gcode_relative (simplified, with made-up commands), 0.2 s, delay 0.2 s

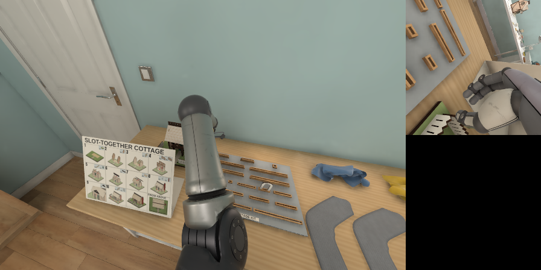R 213 -521 88, 26 -1 -96, -2 100 -2, 18, tips 12 24 104, 20 54 105, 5 55 105, -8 34 55. Base. Head -75 40. Camera 73 -85 640, 20 -74 -64, -96 -27 0

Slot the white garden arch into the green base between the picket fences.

G91 G1 X-46.2 Y3.0 Z2.1 A0.0 B2.5 C-0.1 S18.4
